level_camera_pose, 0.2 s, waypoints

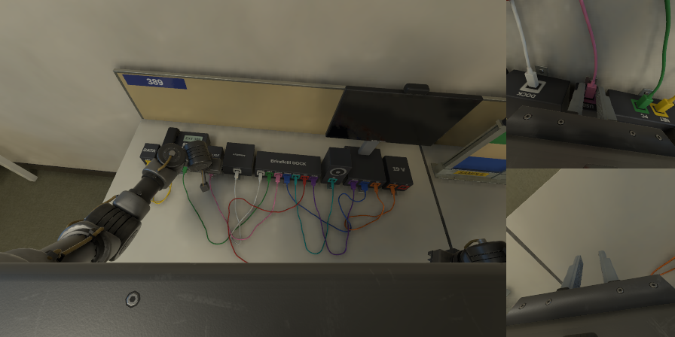R 530 754 79, -1 100 0, -91 0 42, 30. L -163 787 440, 2 96 27, -99 0 11, 21. Base. Head 0 60. Camera 829, 0 87 50, 100 0 0
R632688270499600500409500542030 L459697360502596527401500511021 B500500500 E500500

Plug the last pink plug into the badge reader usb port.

R632688270500600500409500542030 L459697360503596527401500511025 E500499
